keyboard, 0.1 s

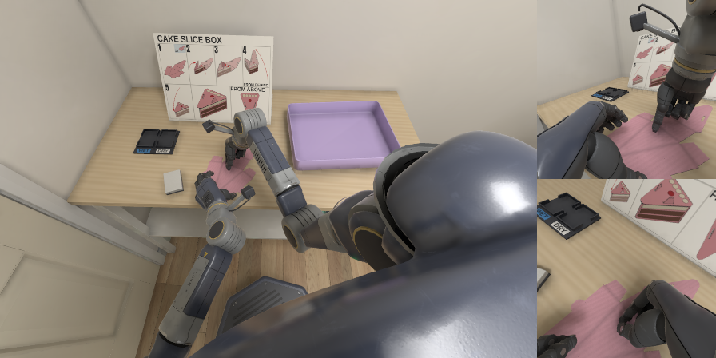R -139 617 442, -25 88 -40, -23 35 91, 0, tips 15 40 125, 17 51 125, 6 43 69, -10 41 61, -22 40 55. L -149 597 350, 11 77 63, 76 34 -55, 83, tips 15 2 124, 21 -96 125, 4 -96 125, -12 -97 122, -27 -95 107. Base. Camera 633, 0 85 53, 100 0 0

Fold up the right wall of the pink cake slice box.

R> f3 L> a1 f3 w1 x1
